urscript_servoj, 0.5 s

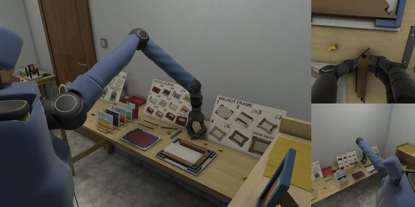R joints 125 37 118 94 36 24 95, 386 -946 27, -3 -2 -100, 78 63 -3, 26, tips 0 -25 176, 15 24 178, -15 24 178. Torso joints 640. Base. Camera -906 -435 874, 90 -17 -41, -20 -98 -4
servoj([2.1747, 0.6494, 2.0605, 1.6335, 0.6308, 0.4223, 1.6565])
rq_move(212)
set_thumb([0.000, -0.025, 0.176])
set_index([0.015, 0.024, 0.178])
set_middle([-0.015, 0.024, 0.178])
set_torso([0.640])
set_base([0.000, 0.000, 0.0000])

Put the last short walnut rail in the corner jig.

servoj([2.1877, 0.6060, 2.0632, 1.7275, 0.6146, 0.3742, 1.6355])
rq_move(237)
set_thumb([0.000, -0.021, 0.175])
set_index([0.015, 0.021, 0.177])
set_middle([-0.015, 0.021, 0.177])
set_base([0.000, 0.000, 0.0001])
